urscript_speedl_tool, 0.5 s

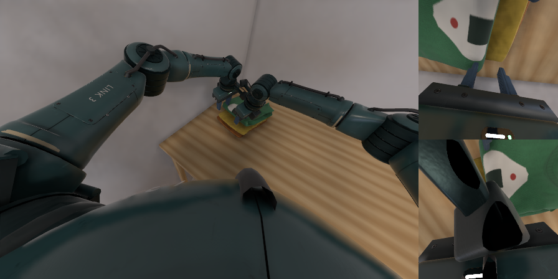R 141 435 448, -11 94 33, 82 -10 56, 44. L 68 439 548, -4 97 24, -82 11 -56, 43. Base. Head 14 53. Camera 1278, 0 79 61, 100 0 0

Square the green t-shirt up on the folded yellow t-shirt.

speedl(in_tool([-0.008, 0.011, 0.019, 0.00, 0.00, 0.00]), a=5) # right
rq_move(154) # right
speedl(in_tool([0.005, -0.007, 0.018, 0.00, 0.00, 0.00]), a=5) # left
rq_move(154) # left
set_base([0.000, 0.000, 0.000])
set_head([0.00, 0.00])
